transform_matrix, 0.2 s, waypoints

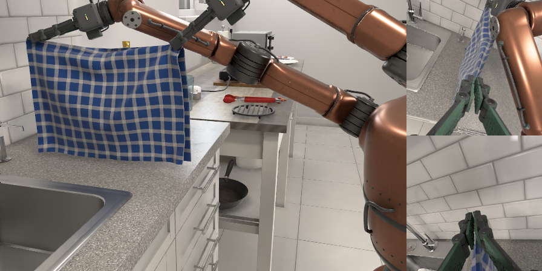R 956 -651 486, 86 -40 -31, -44 -89 -9, 2. L 674 -361 484, 50 -62 -61, -70 -70 14, 3. Camera 1080 489 555, -46 -83 -31, -87 49 0
right matrix: 0.240 -0.442 0.865 0.956 -0.218 -0.892 -0.395 -0.651 0.946 -0.093 -0.310 0.486; gripper: 0.002
left matrix: 0.509 -0.703 0.497 0.674 -0.360 -0.699 -0.618 -0.361 0.782 0.136 -0.608 0.484; gripper: 0.003

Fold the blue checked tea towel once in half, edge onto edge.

right matrix: 0.239 -0.435 0.868 0.956 -0.211 -0.896 -0.391 -0.653 0.948 -0.090 -0.306 0.485; gripper: 0.006
left matrix: 0.511 -0.702 0.496 0.673 -0.363 -0.700 -0.615 -0.360 0.779 0.134 -0.612 0.484; gripper: 0.005
